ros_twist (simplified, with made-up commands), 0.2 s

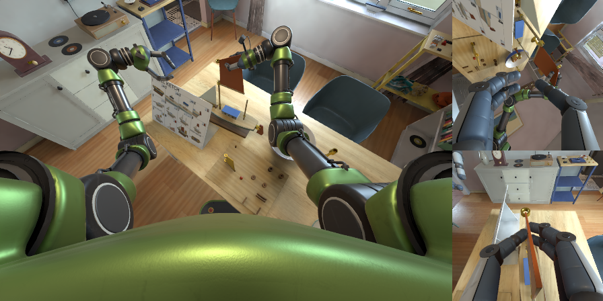R 741 -10 1216, 47 71 -53, 85 -53 4, 0, tips 0 -7 145, 12 8 146, -12 7 146. L 678 241 1228, 4 -84 -54, 77 -32 55, 24, tips 0 21 145, 12 -20 146, -12 -19 146. Base. Head 0 66. Camera 96 1 1689, 40 0 -91, 0 -100 0

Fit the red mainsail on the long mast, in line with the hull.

right_twist: {linear: {x: -0.001, y: 0.000, z: -0.078}, angular: {x: 0.00, y: 0.00, z: 0.00}}
right_gripper: {position: 0.000}
right_thumb: {thumb_x: 0.000, thumb_y: -0.006, thumb_z: 0.001}
right_index: {index_x: 0.000, index_y: -0.007, index_z: -0.003}
right_middle: {middle_x: 0.000, middle_y: -0.005, middle_z: -0.004}
left_twist: {linear: {x: 0.000, y: 0.000, z: 0.000}, angular: {x: 0.00, y: 0.00, z: 0.00}}
left_gripper: {position: 0.023}
left_thumb: {thumb_x: 0.000, thumb_y: 0.000, thumb_z: 0.000}
left_index: {index_x: 0.000, index_y: 0.000, index_z: 0.000}
left_middle: {middle_x: 0.000, middle_y: 0.000, middle_z: 0.000}
cmd_vel: {linear: {x: 0.000, y: 0.000}, angular: {z: 0.00}}
head: {pan: 0.00, tilt: 0.00}
